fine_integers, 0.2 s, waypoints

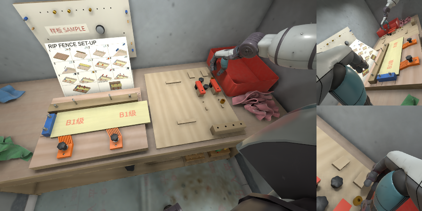R 580 -663 96, -1 0 -100, 99 -13 -1, 32, tips 21 32 153, 33 84 155, 9 84 154. L 636 511 241, 9 -33 -94, -22 91 -35, 119, tips 21 14 152, 30 -130 154, 6 -130 154. Base. Head -27 54. Camera 144 -34 653, 53 -27 -81, -46 -89 0
57977,-66321,9610,-23576,-20727,80,3153,2144,3199,15283,3338,8379,15463,903,8404,15437,63580,51135,24063,-3617,30263,-5385,11900,2140,1353,15194,2992,-12963,15359,580,-13015,15447,0,0,0,-4781,9373

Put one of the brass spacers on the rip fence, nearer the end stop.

58169,-66270,4314,-23568,-20845,43,3181,2127,3176,15284,3335,8366,15474,901,8423,15444,63585,51132,24101,-3618,30259,-5387,11900,2137,1351,15194,2994,-12958,15361,580,-13010,15449,4,5,-1,-4642,9377
